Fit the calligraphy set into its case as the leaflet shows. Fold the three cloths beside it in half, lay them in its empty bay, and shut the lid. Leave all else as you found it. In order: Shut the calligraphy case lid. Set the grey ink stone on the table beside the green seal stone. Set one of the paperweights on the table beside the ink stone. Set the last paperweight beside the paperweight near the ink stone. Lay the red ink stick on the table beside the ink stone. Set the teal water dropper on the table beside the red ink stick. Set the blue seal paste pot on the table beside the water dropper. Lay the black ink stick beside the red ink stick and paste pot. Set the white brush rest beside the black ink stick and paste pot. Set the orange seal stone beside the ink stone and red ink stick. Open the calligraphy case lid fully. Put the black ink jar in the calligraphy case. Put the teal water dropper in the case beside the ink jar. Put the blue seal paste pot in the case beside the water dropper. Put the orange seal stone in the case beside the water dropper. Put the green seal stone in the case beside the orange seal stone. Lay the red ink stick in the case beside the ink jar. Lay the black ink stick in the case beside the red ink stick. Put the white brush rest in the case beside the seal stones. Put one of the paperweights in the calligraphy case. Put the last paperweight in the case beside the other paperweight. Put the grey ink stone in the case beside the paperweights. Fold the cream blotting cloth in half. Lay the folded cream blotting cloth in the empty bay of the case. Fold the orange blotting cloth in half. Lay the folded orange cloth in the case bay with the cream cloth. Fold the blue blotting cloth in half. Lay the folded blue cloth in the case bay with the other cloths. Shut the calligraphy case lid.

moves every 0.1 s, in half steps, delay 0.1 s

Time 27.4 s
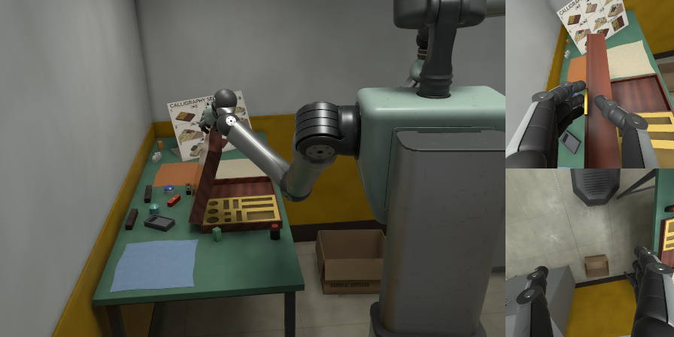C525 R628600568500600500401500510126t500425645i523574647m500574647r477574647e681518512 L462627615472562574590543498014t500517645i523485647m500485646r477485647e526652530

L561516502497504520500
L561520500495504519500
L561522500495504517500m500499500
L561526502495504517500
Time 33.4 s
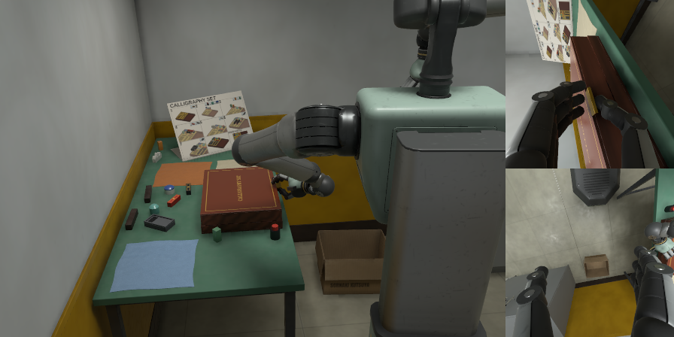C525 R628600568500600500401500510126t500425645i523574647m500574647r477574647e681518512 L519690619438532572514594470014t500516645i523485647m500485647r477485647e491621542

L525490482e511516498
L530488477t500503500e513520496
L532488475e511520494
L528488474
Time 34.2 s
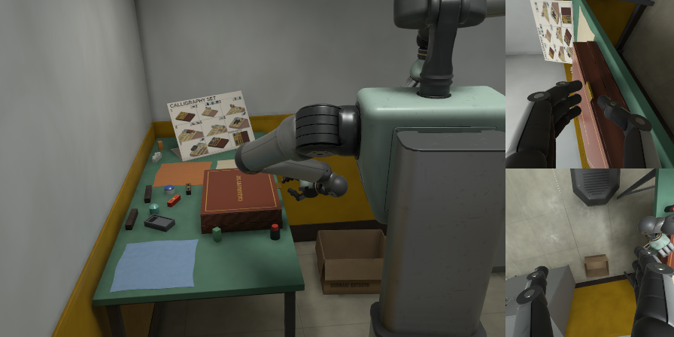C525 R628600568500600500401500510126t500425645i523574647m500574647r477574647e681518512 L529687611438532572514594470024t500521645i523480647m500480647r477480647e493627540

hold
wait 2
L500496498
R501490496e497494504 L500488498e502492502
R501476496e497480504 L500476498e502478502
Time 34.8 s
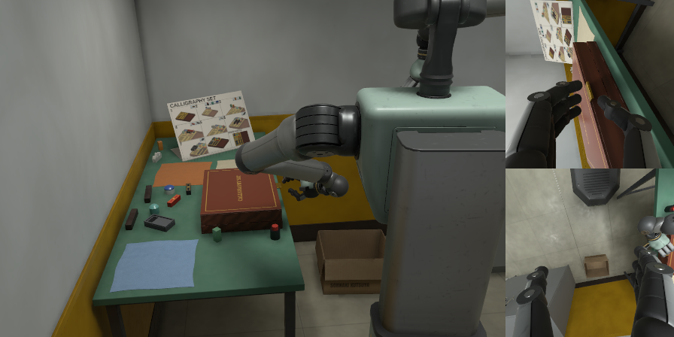C525 R629600568500600500401500510126t500425645i523574647m500574647r477574647e681517512 L529686611438532572514594470024t500522645i523480647m500480647r477480647e493627540

R500462498e497466504 L500462498e502464500
R500452498e496458501 L500450498e500458500
R503450496e494456501 L500448498e498458500
R503456496e496460501 L501454496e500460500
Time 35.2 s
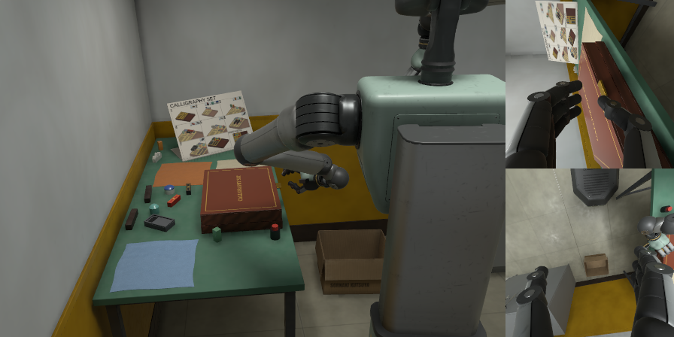C525 R629590568500600500401500510126t500425645i523574647m500574647r477574647e680509512 L529676611438532572514594470024t500522645i523480647m500480647r477480647e492618540

R500462498e497464506 L500460498e504462501
R500458498e497462506 L500460498e504460501
R500458498e497460504 L500458498e504460503
R501456496e498460502 L500456498e502458502
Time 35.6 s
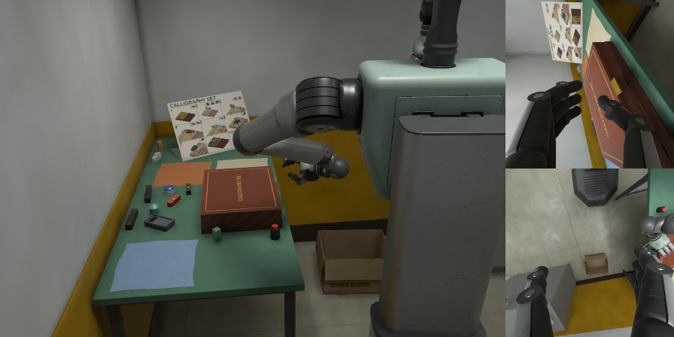C525 R629582568500600500401500510126t500425645i523574647m500574647r477574647e680502512 L529669611438532572514594470024t500522645i523480647m500480647r477480647e492611539

R501458496e497462504 L500458498e502460502
R501462496e497462504 L500460498e504462503
R500472498e501466508 L500470498e508462503
R502486498e501480508 L500484498e510476504
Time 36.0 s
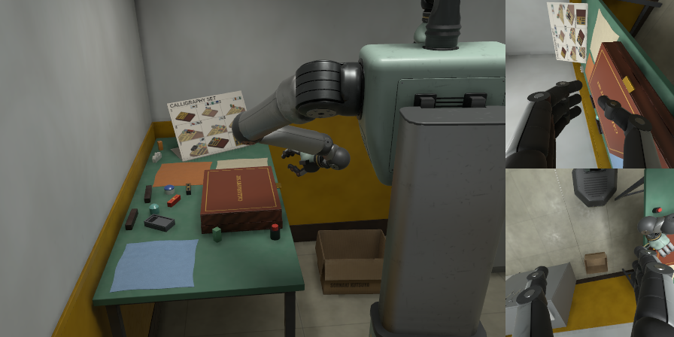C525 R628574568500600500401500510126t500425645i523574647m500574647r477574647e680493512 L529660611438532572514594470024t500522645i523480647m500480647r477480647e492603539

L502496498
hold
hold
hold
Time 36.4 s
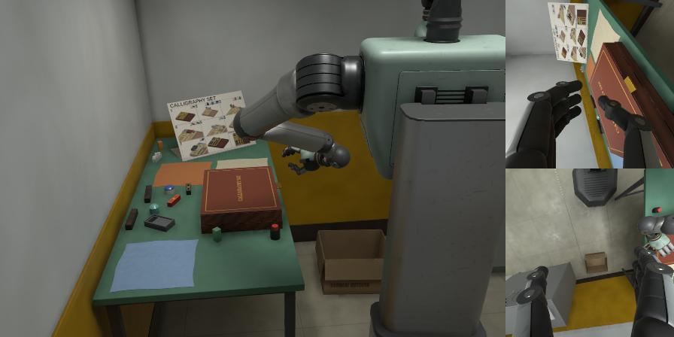C525 R629573568500600500401500510126t500425645i523574647m500574647r477574647e681490512 L529660611438532572514594470024t500522645i523480647m500480647r477480647e493600540

L500498486497500493500t500501500i500499500r500499500
L500502476492498487500t500505500i500496500m500496500r500495500
L500504465487496478500t500508500i500492500m500492500r500492500
L500506460486494473500t500510500i500490500m500490500r500490500
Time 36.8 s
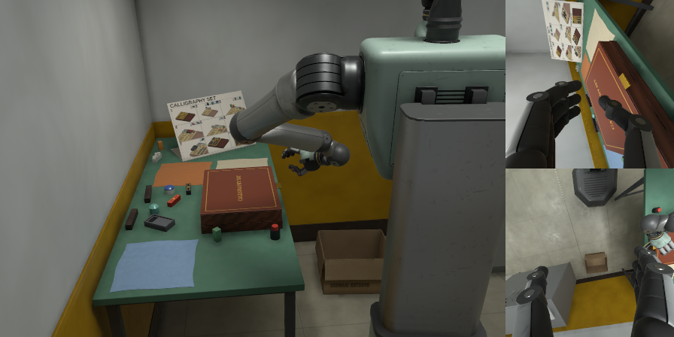C525 R629573568500600500401500510126t500425645i523574647m500574647r477574647e681490512 L529660608440539569521592466028t500524645i523478647m500478647r477478647e491601537

L501506456486494471500t500512500i500489500m500489500r500489500
L501506456484494471500t500512500i500488500m500488500r500488500
L499506455484494471500t500513500i500488500m500488500r500488500
L501508458486494471500t500513500i500488500m500488500r500488500
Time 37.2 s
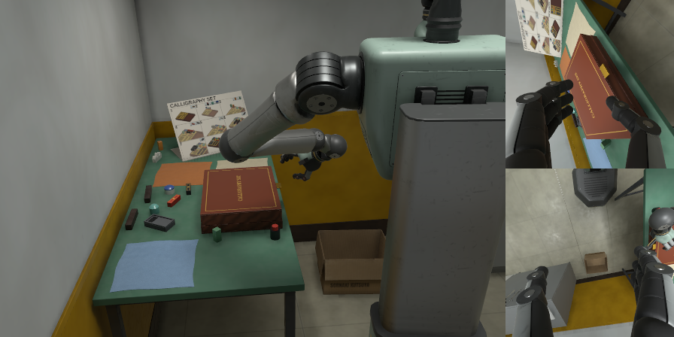C525 R629573568500600500401500510126t500425645i523574647m500574647r477574647e681490512 L529663597449562560544578456057t500538645i523463647m500463647r477463647e482612519

L501506458486494471500t500512500i500489500m500489500r500489500
L501506458484494471500
L501506458484494471500
L499506457486494471500
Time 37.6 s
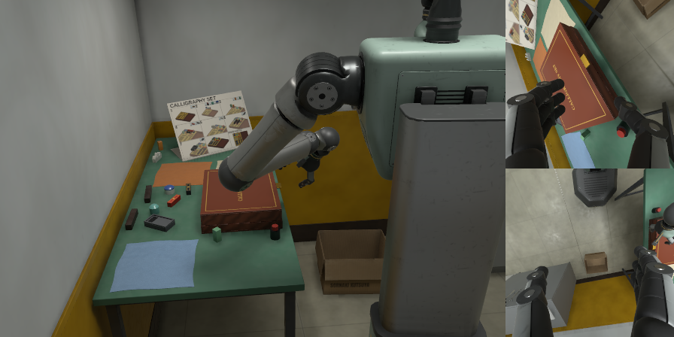C525 R628573568500600500401500510126t500425645i523574647m500574647r477574647e681490512 L530665589461577551560563451078t500548645i523453647m500453647r477453647e483622504

L497506457486492471500
L497506459486492471500
L499506459486494473500
L497506459486494473500
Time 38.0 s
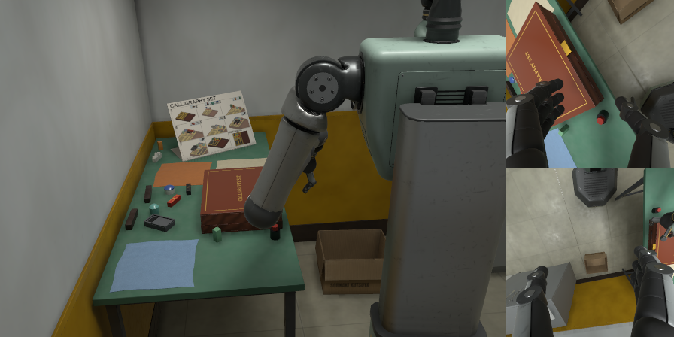C525 R628573568500600500401500510126t500425645i523574647m500574647r477574647e681490512 L529668580478589540575541448080t500549645i523452647m500452647r477452647e500637480

L497508459484492473500
L497510459484492473500
L499506467489496480500
L500504476492498487500
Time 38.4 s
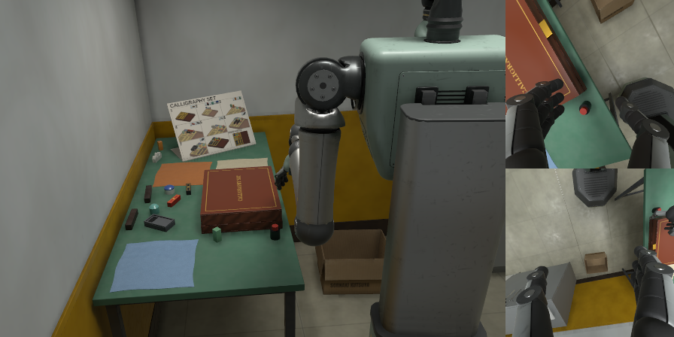C525 R629573568500600500401500510126t500425645i523574647m500574647r477574647e680490512 L529670570497596528584517449080t500549645i523452647m500452647r477452647e535643468

L498500488495498493500
L499500496
hold
R499498496
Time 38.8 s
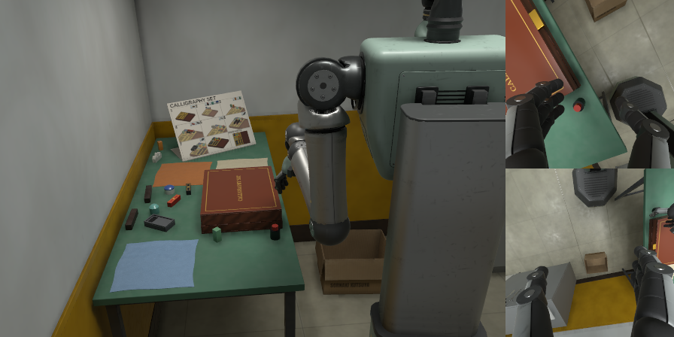C525 R629573568500600500401500510126t500425645i523574647m500574647r477574647e680491512 L529671569500597526585513449080t500549645i523452647m500452647r477452647e540643468

hold
hold
hold
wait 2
B502499502
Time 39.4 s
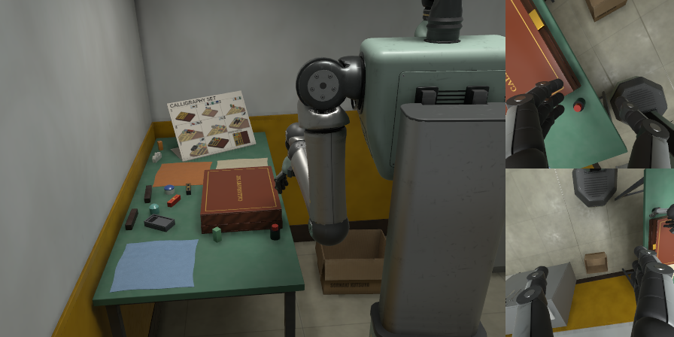C525 R629573568500600500401500510126t500425645i523574647m500574647r477574647e681490512 L529671569500597526585514449080t500549645i523452647m500452647r477452647e539643468

B508497509
B516494520
B525490530
B533487540
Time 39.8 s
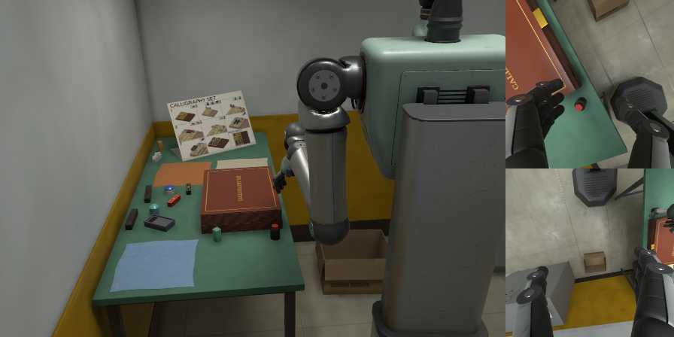C525 R627572571500600500400500507126t500425645i523574647m500574647r477574647e680491518 L527670569499597526586514452080t500549645i523452647m500452647r477452647e540643470

B540485548
B545484554
B551482560
B555481566
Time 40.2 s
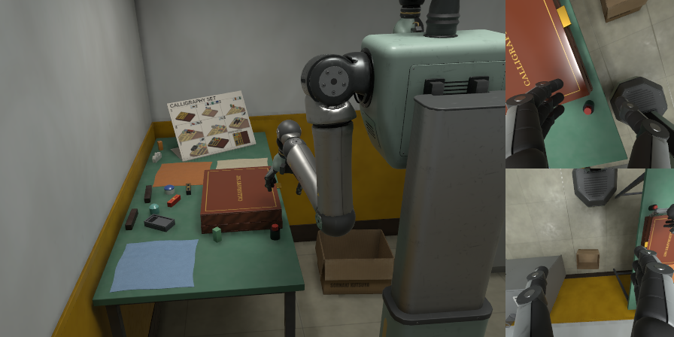C525 R618573592500600500400500493126t500425645i523574647m500574647r477574647e678491547 L519671576496597525592514464080t500549645i523452647m500452647r477452647e546643479

B556480569
L500500500 B556481568
B557481569
B557481568
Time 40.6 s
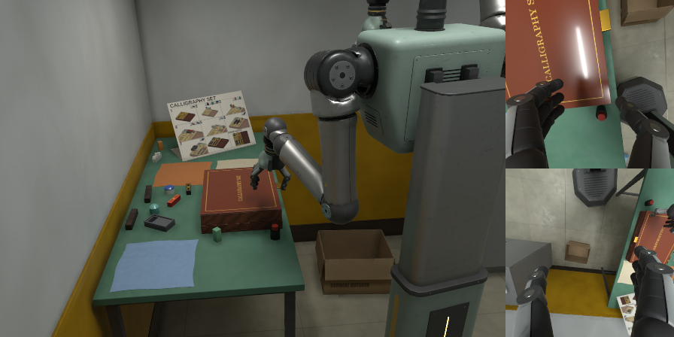C525 R599573619500600500404500473126t500425645i523574647m500574647r477574647e667491586 L506671583491597524598514484080t500549645i523452647m500452647r477452647e552643493

B552481563
B549482559
B542485551
B537487544
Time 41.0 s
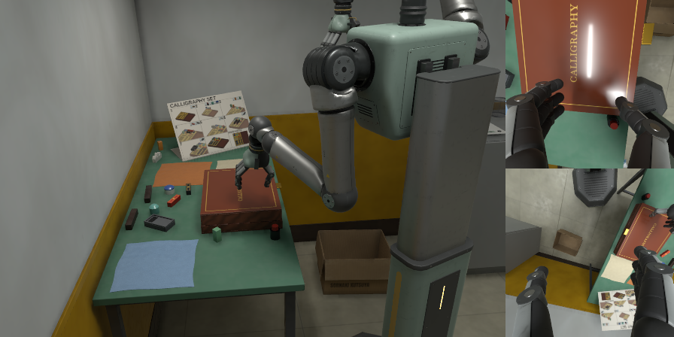C525 R573573642500600499412500453126t500425645i523574647m500574647r477574647e645490628 L490671587486597521599514505080t500549645i523452647m500452647r477452647e554643510

B528489535
B521492526
B512495516
B506498507
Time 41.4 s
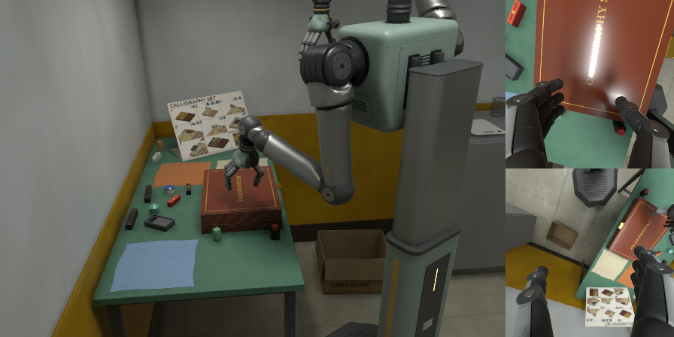C525 R560573650500600499416500445126t500425645i523574647m500574647r477574647e636490640 L483671588484597520598513514080t500549645i523452647m500452647r477452647e555643516

B505498507
B513496514
B523493525
B532490535
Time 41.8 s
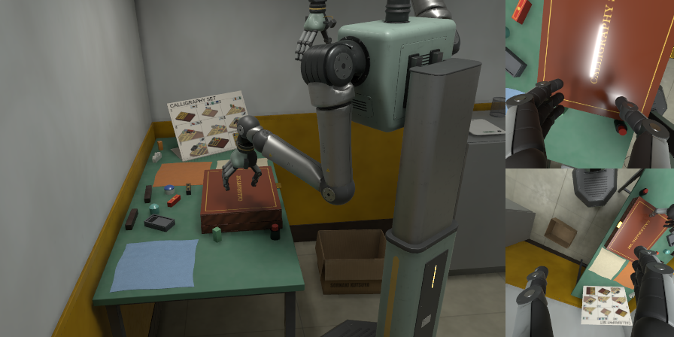C525 R555572651499600500419500442126t500425645i523574647m500574647r477574647e628490648 L480670586483596520597514518080t500549645i523452647m500452647r477452647e553643520

B540488544
B545487550
B550487554
B554486560
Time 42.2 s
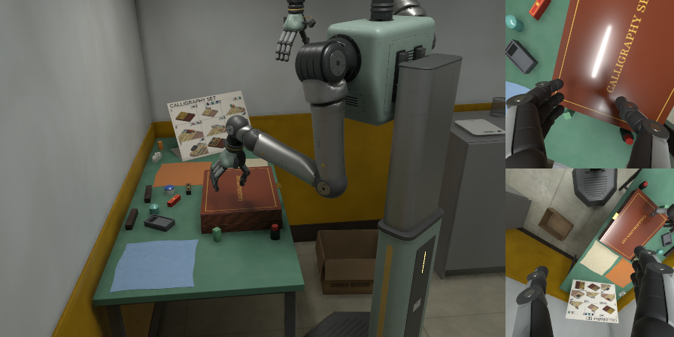C525 R536573662500600499426500433126t500425645i523574647m500574647r477574647e612491663 L469671588481597517595514529080t500549645i523452647m500452647r477452647e551643528

B554485561
B555485562
B554486560
B552487558
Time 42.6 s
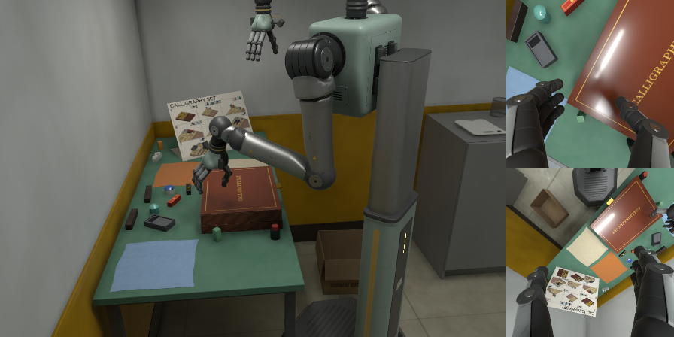C525 R506573670500600500440500420126t500425645i523574647m500574647r477574647e580491686 L454671585478597513588514546080t500549645i523452647m500452647r477452647e545643542

B546488551
B540488545
B533490537
B525493528
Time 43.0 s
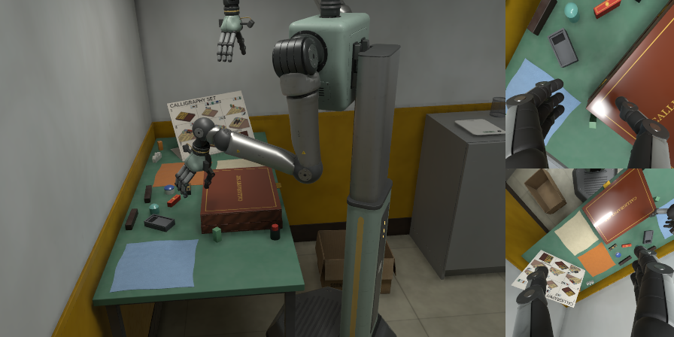C525 R477573673500600499453500411126t500425645i523574647m500574647r477574647e549490700 L440671581476597509579513560080t500549645i523452647m500452647r477452647e538643552

B517495519
B507497509
B504496505
B510491510
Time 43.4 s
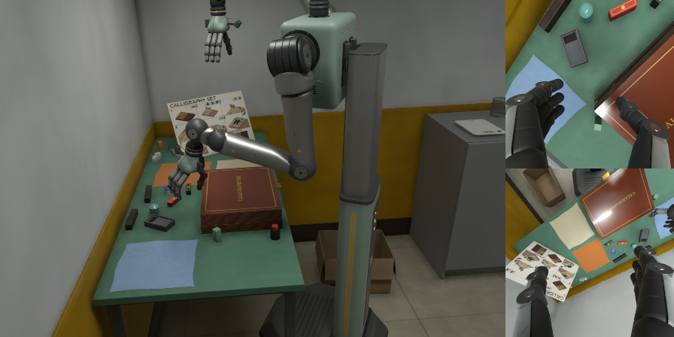C525 R467573673500600500459500409126t500425645i523574647m500574647r477574647e537490704 L435671578476597508575513565080t500549645i523452647m500452647r477452647e535643556

B519483520
B529475530
B536468537
B542463542
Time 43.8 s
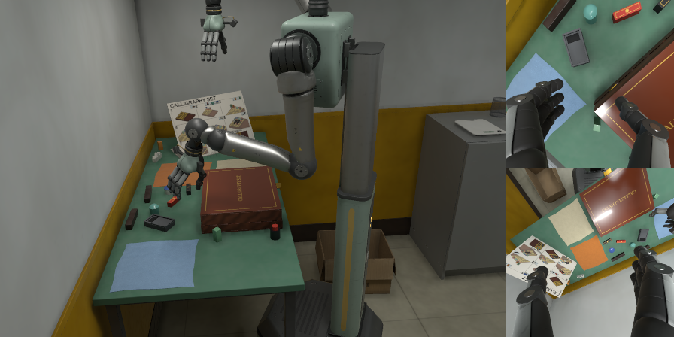C525 R461572674500600500464500407126t500425645i523574647m500574647r477574647e526491711 L434670579475596507571513569080t500549645i523452647m500452647r477452647e532643563

B546461546
B548459549
B549459551
B547460549
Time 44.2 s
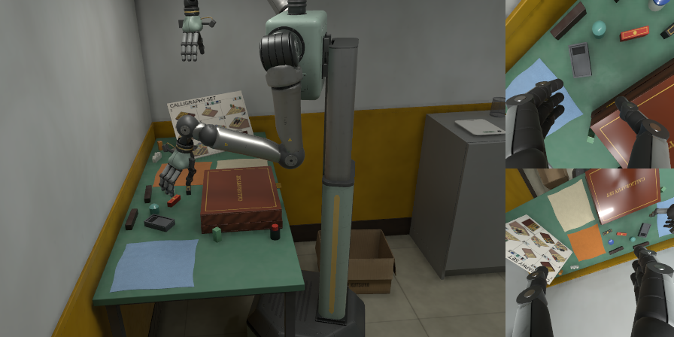C525 R435573685500600499479499402126t500425645i523574647m500574647r477574647e492491732 L424671586474597503560514579080t500549645i523452647m500452647r477452647e524643587

B545462547
B539466541
B533471534
B527477527
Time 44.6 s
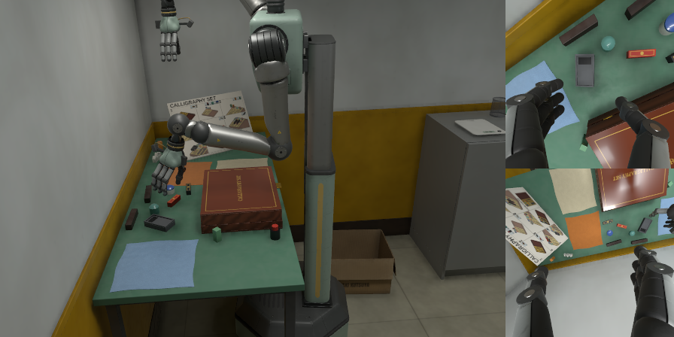C525 R415573689500600499492499400126t500425645i523574647m500574647r477574647e470491741 L416671589474597499549514586080t500549645i523452647m500452647r477452647e517643600

B518484519
B508492510
hold
hold
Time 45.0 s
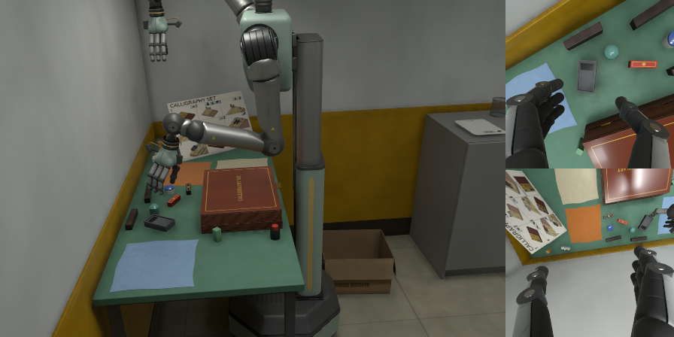C525 R406573689500600499498499400126t500425645i523574647m500574647r477574647e457490745 L413671590475597498544514589080t500549645i523452647m500452647r477452647e513643608

hold
hold
hold
hold
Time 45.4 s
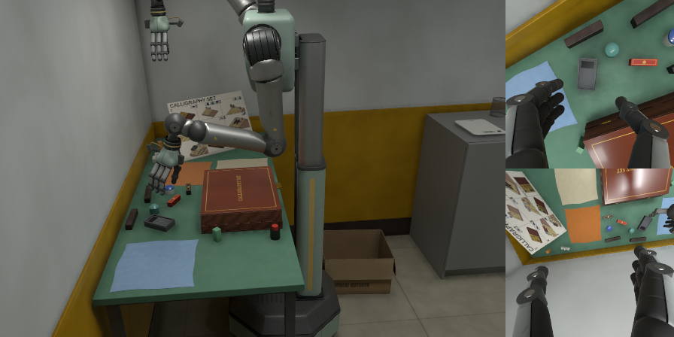C525 R407573688500600500498500400126t500425645i523574647m500574647r477574647e457491745 L414671589474597498544514589080t500549645i523452647m500452647r477452647e513643607

hold
hold
L504500499t500499500
L496512497501500496500m500499500
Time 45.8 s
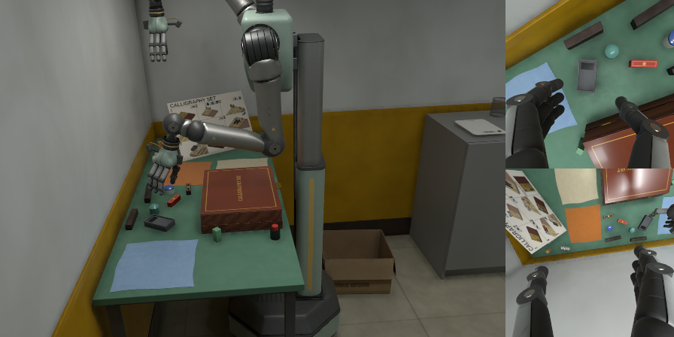C525 R406573689500600500498500400126t500425645i523574647m500574647r477574647e457490745 L413671590474597498544514589080t500549645i523452647m500452647r477452647e513643608

L488530496502500490500t500495500i500502500m500501500r500501500
L481546493500500486500t500499500i500501500m500500499
L477556490501500482500
L475558490501498482500t500496500i500502500m500501500r500502500
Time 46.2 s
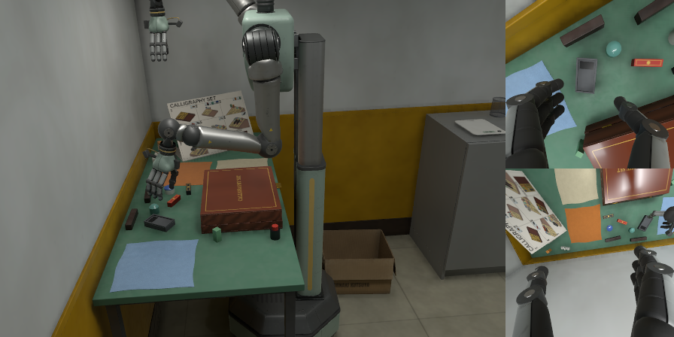C525 R406573689500600500498500400126t500425645i523574647m500574647r477574647e457491745 L410679589483598499545509589077t500547645i523453647m500453647r477453647e506643605

L477562490501498482500t500501500i500501500r500501500
R504498501 L481560491501500484500t500499500i500501500m500502500
L483562493500500486500t500502500m500501500
L488562496502500490500
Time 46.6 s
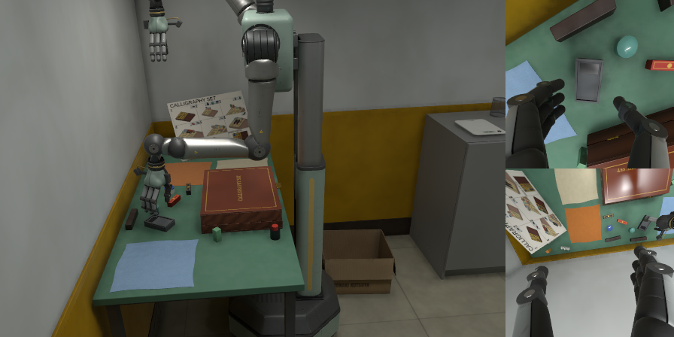C525 R406573689500600500498500400126t500425645i523574647m500574647r477574647e457490745 L405693586496600500545502589075t500546645i523454647m500454647r477453647e496643601

L496562497
L500548500500500500500
L502534500
L502516500
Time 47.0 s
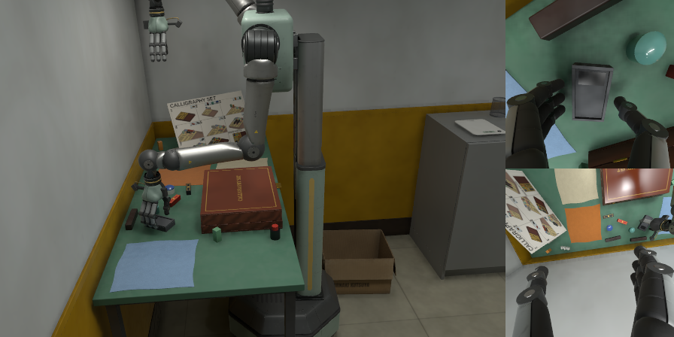C525 R406573689500600500498500400126t500425645i523574647m500574647r477574647e457490745 L404704586500600500545500589076t500547645i523454647m500454647r477453647e494643600

hold
hold
Lt500499500i500501500m500502500r500501500
Lt500496500i500505500m500505500r500505500
hold
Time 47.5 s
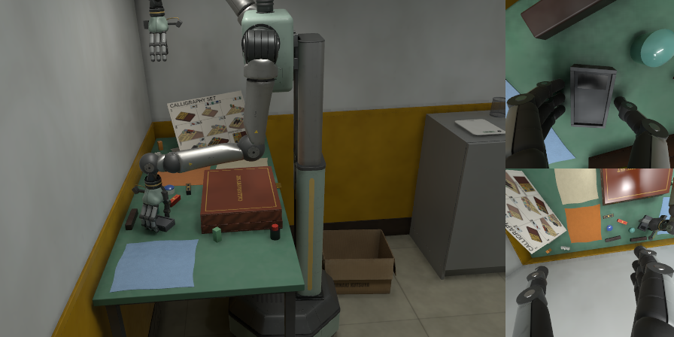C525 R406573689500600500498500400126t500425645i523574647m500574647r477574647e457490745 L404706586500600500545500589075t500547645i523454647m500455647r477454647e494643600

Li500505500m500505500r500505500
Lt500496500i500505500m500505500r500505500
Lt500496500i500505500m500505500r500505500
Lt500495500i500505500m500505500r500505500
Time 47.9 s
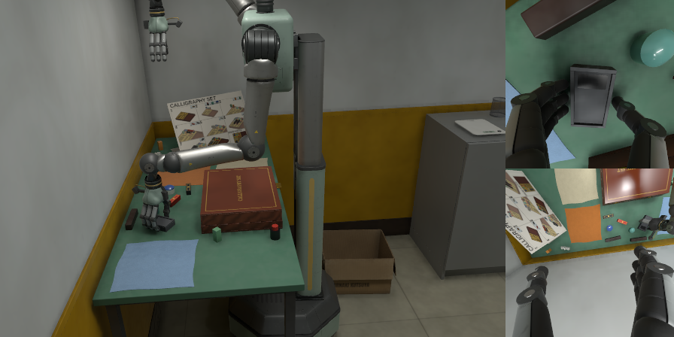C525 R406573689500600500498500400126t500425645i523574647m500574647r477574647e457490745 L404706586500600500545500589065t500543645i523461647m500461647r477460647e494643600

Lt500495500i500505500m500505500r500505500
Lt500495500i500505500m500505500r500505500
Lt500495500i500505500m500505500r500505500
Lt500499500i500501500m500501500r500501500
Lt500492499i500504499m500503499r500503499
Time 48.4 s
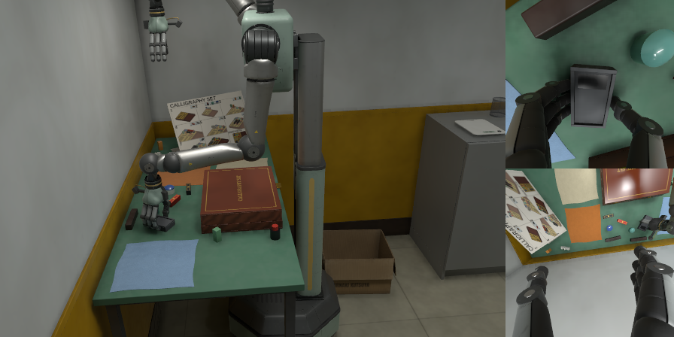C525 R406573689500600500498500400126t500425645i523574647m500574647r477574647e457490745 L404706586500600500545500589054t500537645i523466647m500466647r477466647e494643600

Lt500485497i500507499m500507499r500507499
Lt500479495i500511498m500511498r500511498
hold
L502500502t500480495i500512498m500512498r500512498
hold
L502500500
L502502500
hold
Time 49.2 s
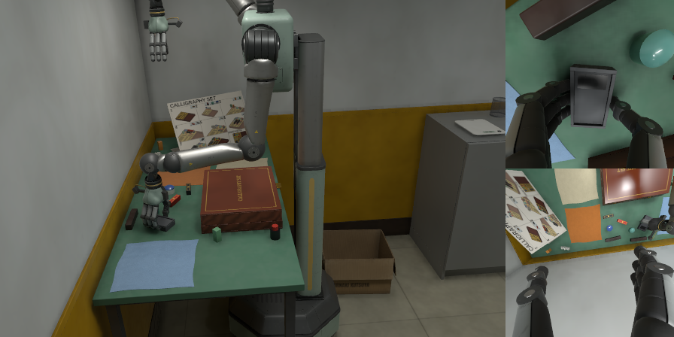C525 R406573689500600500498500400126t500425645i523574647m500574647r477574647e457490745 L404706586500600500545500589053t500537645i523466647m500466647r477466647e494643600

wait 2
L502492498
L502482498
L502468500
L502454500
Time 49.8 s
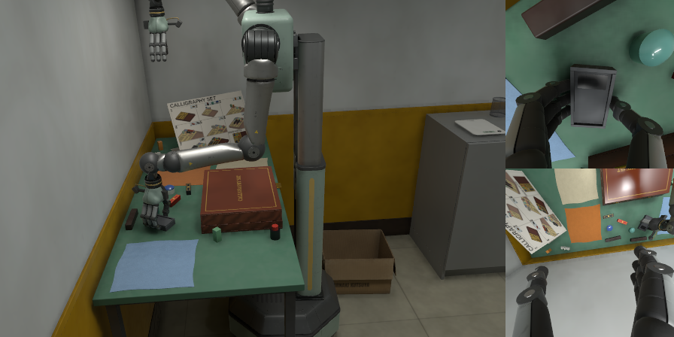C525 R406573689500600500498500400126t500425645i523574647m500574647r477574647e457491745 L404705586500600500545500589053t500537645i523466647m500466647r477466647e494643600

L505438497500498500500
L508430489500496500500
L518438464500490500500
L530456438500484500500
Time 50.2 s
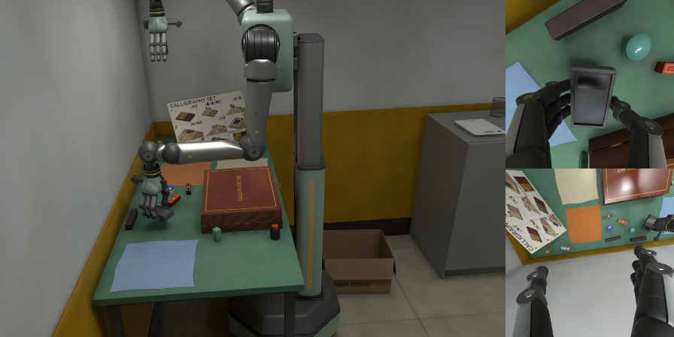C525 R406573689500600500498500400126t500425645i523574647m500574647r477574647e457490745 L405692584499600500543500590053t500537645i523466647m500466647r477466647e495643600

L541468420500480500500
L547476410500476498500
L547480408498476498500
L549482411498476500500
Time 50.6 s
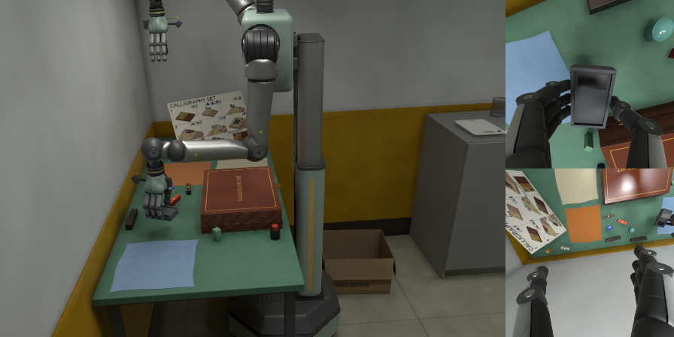C525 R406573689500600500498500400126t500425645i523574647m500574647r477574647e457490745 L413686569500600501530499595053t500537645i523466647m500466647r477466647e497643600

L557488422500478500500e512502500
L569494436500480500500e521502507
L583500453498484500500e538502514
L595506463498484500500
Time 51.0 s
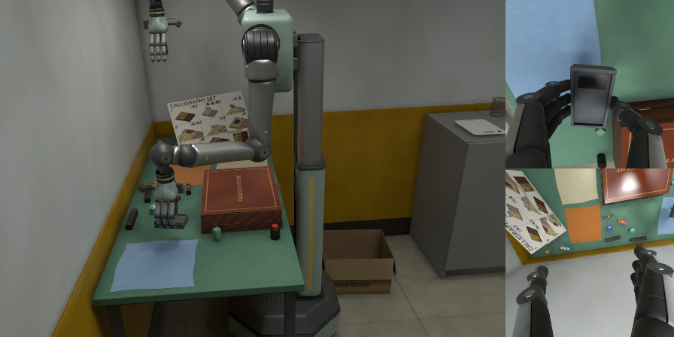C525 R406573689500600500498500400126t500425645i523574647m500574647r477574647e457491745 L425684552500600501514499599053t500537645i523466647m500466647r477466647e500643600

L598512469498486500500
L598512469500486500500
L598514469500486500500
L587520474498488500500
